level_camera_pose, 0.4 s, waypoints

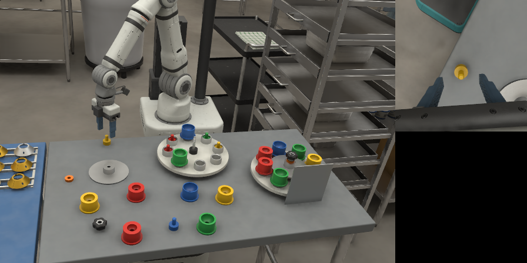R -267 850 1346, 0 100 0, 74 0 -67, 64. Base. Camera 912, 5 52 85, 100 -10 0
R433713586500600500574500433064 B500500500

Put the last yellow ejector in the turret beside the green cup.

R433714587500600500574500433064
